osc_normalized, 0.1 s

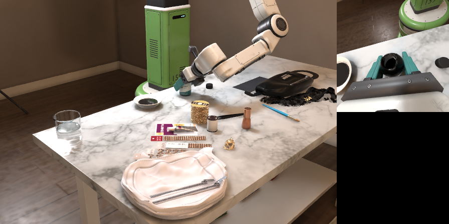R 337 -317 697, -72 6 -69, 9 100 0, 51. Camera 1327 -1315 1209, -67 62 -41, 68 73 -1

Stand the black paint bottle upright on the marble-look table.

[-0.001, 0.000, -0.002, 0.000, 0.000, 0.000, -0.66]
